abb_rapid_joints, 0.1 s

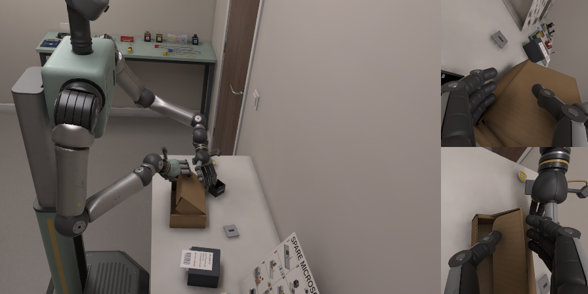R joints -9 23 -39 122 -17 -50 57, 406 38 152, 51 55 -66, 81 -4 59, 38, tips 0 -30 145, 23 26 147, 0 26 147, -23 28 147. L joints 24 28 -35 73 -62 11 148, 516 33 111, 9 -90 -44, -61 -39 69, 54, tips 0 37 145, 23 -35 146, 0 -36 147, -23 -37 147. Torso joints 941. Base. Camera 314 -1155 1158, 17 80 -58, 99 -12 12
T_ROB_R: MoveAbsJ [-9.0,22.7,-38.8,122.1,-16.6,-49.7,56.8], vmax, fine, tool0;
T_ROB_R: g_MoveTo 38.4;
T_ROB_R: Set_thumb [0.0,-29.7,145.3];
T_ROB_R: Set_index [23.0,26.0,146.7];
T_ROB_R: Set_middle [0.0,26.5,146.6];
T_ROB_R: Set_ring [-23.0,28.1,147.1];
T_ROB_L: MoveAbsJ [24.2,27.9,-35.1,72.5,-62.3,10.5,148.0], vmax, fine, tool0;
T_ROB_L: g_MoveTo 54.4;
T_ROB_L: Set_thumb [0.0,36.6,144.7];
T_ROB_L: Set_index [23.0,-34.8,146.3];
T_ROB_L: Set_middle [0.0,-35.5,146.5];
T_ROB_L: Set_ring [-23.0,-36.9,146.7];
Set_torso [940.9];
Set_base [0.0,0.0,0.0];

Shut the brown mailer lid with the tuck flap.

T_ROB_R: MoveAbsJ [-9.3,21.7,-38.9,120.1,-15.9,-50.3,57.4], vmax, fine, tool0;
T_ROB_R: g_MoveTo 37.6;
T_ROB_R: Set_thumb [0.0,-28.7,144.4];
T_ROB_R: Set_index [23.0,26.1,146.7];
T_ROB_R: Set_middle [0.0,25.7,146.7];
T_ROB_R: Set_ring [-23.0,25.1,146.1];
T_ROB_L: MoveAbsJ [24.2,27.9,-35.2,72.4,-62.5,10.6,148.2], vmax, fine, tool0;
T_ROB_L: g_MoveTo 54.9;
T_ROB_L: Set_thumb [0.0,37.0,144.8];
T_ROB_L: Set_index [23.0,-35.1,146.4];
T_ROB_L: Set_middle [0.0,-36.0,146.7];
T_ROB_L: Set_ring [-23.0,-33.9,146.8];
Set_base [-0.1,0.1,0.0];
